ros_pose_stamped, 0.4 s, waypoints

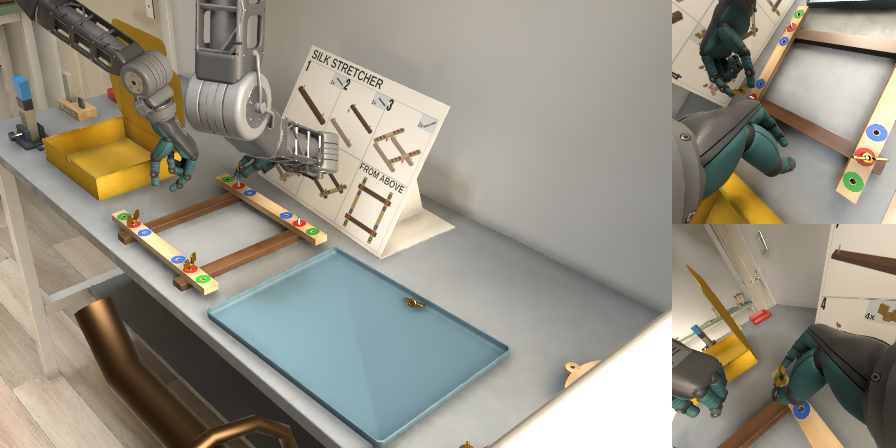R 144 47 872, -67 51 -54, 60 80 2, 21, tips 13 21 124, 15 70 125, 7 43 68, -10 41 60. L -8 79 863, -40 15 -90, -85 31 43, 10, tips 15 -29 124, 16 -64 125, 6 -43 74, -10 -40 66. Base. Camera -451 -1297 1599, 45 73 -51, 85 -52 0
right_pose: {position: {x: 0.1439, y: 0.0469, z: 0.8722}, orientation: {x: -0.274, y: -0.833, z: -0.159, w: 0.454}}
right_gripper: {position: 0.0208}
right_thumb: {thumb_x: 0.0134, thumb_y: 0.0209, thumb_z: 0.1240}
right_index: {index_x: 0.0152, index_y: 0.0701, index_z: 0.1249}
right_middle: {middle_x: 0.0067, middle_y: 0.0433, middle_z: 0.0680}
right_ring: {ring_x: -0.0099, ring_y: 0.0410, ring_z: 0.0602}
left_pose: {position: {x: -0.0080, y: 0.0795, z: 0.8625}, orientation: {x: 0.558, y: -0.801, z: -0.179, w: 0.126}}
left_gripper: {position: 0.0102}
left_thumb: {thumb_x: 0.0154, thumb_y: -0.0286, thumb_z: 0.1245}
left_index: {index_x: 0.0157, index_y: -0.0643, index_z: 0.1252}
left_middle: {middle_x: 0.0063, middle_y: -0.0434, middle_z: 0.0745}
left_ring: {ring_x: -0.0100, ring_y: -0.0401, ring_z: 0.0664}
base: {forward: 0.0000, left: 0.0000, turn_left: 0.000}

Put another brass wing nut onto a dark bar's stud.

right_pose: {position: {x: 0.1439, y: 0.0500, z: 0.8640}, orientation: {x: -0.273, y: -0.832, z: -0.160, w: 0.457}}
right_gripper: {position: 0.0060}
right_thumb: {thumb_x: 0.0141, thumb_y: 0.0261, thumb_z: 0.1232}
right_index: {index_x: 0.0156, index_y: 0.0659, index_z: 0.1243}
right_middle: {middle_x: 0.0067, middle_y: 0.0434, middle_z: 0.0680}
right_ring: {ring_x: -0.0099, ring_y: 0.0412, ring_z: 0.0608}
left_pose: {position: {x: -0.0079, y: 0.0790, z: 0.8625}, orientation: {x: 0.558, y: -0.801, z: -0.179, w: 0.126}}
left_gripper: {position: 0.0101}
left_thumb: {thumb_x: 0.0153, thumb_y: -0.0290, thumb_z: 0.1244}
left_index: {index_x: 0.0153, index_y: -0.0641, index_z: 0.1256}
left_middle: {middle_x: 0.0061, middle_y: -0.0432, middle_z: 0.0740}
left_ring: {ring_x: -0.0092, ring_y: -0.0400, ring_z: 0.0660}
